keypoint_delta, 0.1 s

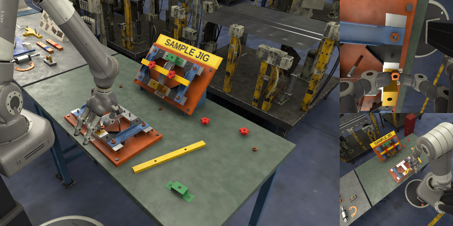R -270 706 843, -18 98 1, -66 -11 -74, 12, tips 0 -20 158, 30 95 176, 0 15 160, -30 95 176. Base. Camera 812, 1 60 80, 100 -1 0

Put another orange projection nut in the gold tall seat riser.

R482511523491498493506500511t500507496i500500500m500489494r500500500 B500500500
